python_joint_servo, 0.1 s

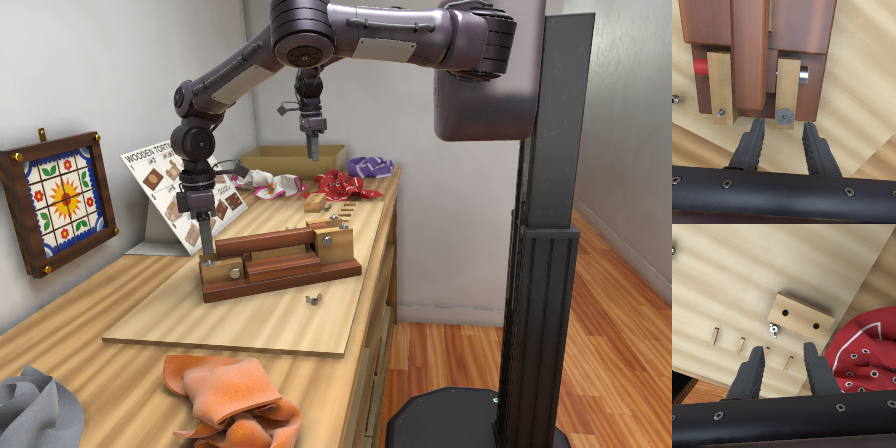R joints 119 54 -131 97 -71 15 -78, 496 -333 1009, 0 0 -100, 47 -88 0, 38. L joints 99 28 -125 67 -64 19 -22, 597 249 939, 0 0 -100, -46 89 0, 37. Torso joints 797. Base. Camera 176 1091 1279, 17 -93 -32, -99 -16 -4
right.servo_j([2.074, 0.934, -2.290, 1.689, -1.233, 0.254, -1.367])
right.gripper.move(0.038)
left.servo_j([1.734, 0.493, -2.183, 1.165, -1.122, 0.336, -0.384])
left.gripper.move(0.037)
torso.move(0.797)
base.move(0.000, 0.000, 0.000)

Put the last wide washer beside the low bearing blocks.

right.servo_j([2.074, 0.934, -2.290, 1.687, -1.233, 0.255, -1.368])
left.servo_j([1.775, 0.492, -2.133, 1.215, -1.189, 0.326, -0.276])
